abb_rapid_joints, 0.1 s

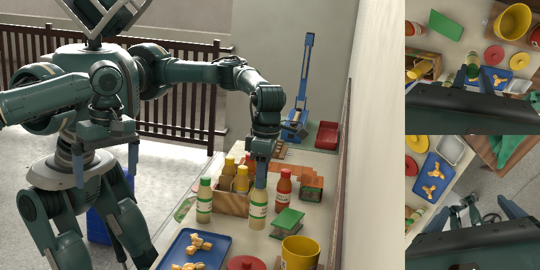R joints 108 72 -85 119 -74 107 -110, 359 -311 259, -1 -1 -100, -35 -94 1, 110. L joints 98 1 -95 50 -81 92 -116, 570 5 191, 0 0 -100, 27 -96 0, 27. Torso joints 367. Base. Camera 1011 -1000 703, -49 80 -35, 84 54 5
T_ROB_R: MoveAbsJ [107.7,71.7,-85.2,119.1,-74.2,106.5,-109.7], vmax, fine, tool0;
T_ROB_R: g_MoveTo 110.0;
T_ROB_L: MoveAbsJ [98.4,1.4,-94.8,50.4,-80.8,92.0,-115.8], vmax, fine, tool0;
T_ROB_L: g_MoveTo 27.4;
Set_torso [367.3];
Set_base [0.0,0.0,0.0];

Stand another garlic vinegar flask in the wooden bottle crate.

T_ROB_R: MoveAbsJ [107.8,71.7,-85.1,119.2,-74.1,106.5,-109.6], vmax, fine, tool0;
T_ROB_L: MoveAbsJ [103.3,0.4,-92.5,47.1,-78.6,97.4,-116.9], vmax, fine, tool0;
T_ROB_L: g_MoveTo 22.6;
